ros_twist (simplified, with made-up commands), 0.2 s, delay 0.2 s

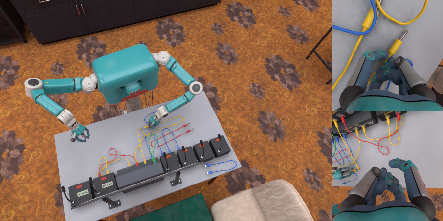R 359 -408 291, 38 18 -91, -82 -39 -42, 0, tips 0 18 96, 12 0 123, 0 -16 67, -12 0 123. L 328 28 12, -8 -49 -87, -15 -86 49, 0, tips 0 -18 95, 7 0 121, 0 16 67, -7 0 121. Base. Camera 1033 -185 1659, -42 21 -88, 42 91 1

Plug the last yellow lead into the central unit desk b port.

right_twist: {linear: {x: 0.000, y: 0.000, z: 0.000}, angular: {x: 0.00, y: 0.00, z: 0.00}}
right_gripper: {position: 0.000}
right_thumb: {thumb_x: 0.000, thumb_y: 0.000, thumb_z: 0.000}
right_index: {index_x: 0.000, index_y: 0.000, index_z: 0.000}
right_middle: {middle_x: 0.000, middle_y: 0.000, middle_z: 0.000}
right_ring: {ring_x: 0.000, ring_y: 0.000, ring_z: 0.000}
left_twist: {linear: {x: 0.028, y: 0.059, z: 0.248}, angular: {x: -0.09, y: 0.02, z: 0.18}}
left_gripper: {position: 0.000}
left_thumb: {thumb_x: 0.000, thumb_y: 0.000, thumb_z: 0.000}
left_index: {index_x: 0.000, index_y: 0.000, index_z: 0.000}
left_middle: {middle_x: 0.000, middle_y: 0.000, middle_z: 0.000}
left_ring: {ring_x: 0.000, ring_y: 0.000, ring_z: 0.000}
cmd_vel: {linear: {x: 0.000, y: 0.000}, angular: {z: 0.00}}
